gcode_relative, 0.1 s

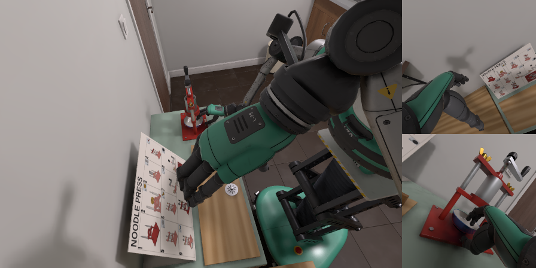R 476 -486 33, 63 -15 -77, 72 -25 64, 39, tips 16 26 123, 24 84 125, 6 77 126, -10 40 65, -22 39 59. L 512 154 562, 0 0 -100, -100 0 0, 96, tips 15 12 123, 21 -106 124, 4 -106 125, -13 -107 122, -28 -104 102. Base. Camera 553 306 837, -4 -66 -75, -98 17 -9

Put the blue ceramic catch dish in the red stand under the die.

T1 G91 G1 X0.0 Y-0.4 Z-0.2 A0.0 B0.0 C0.0 S78.6
T1 M100 (thumb) 0.0 -3.2 -0.7
T1 M100 (middle) -0.1 1.6 -0.2
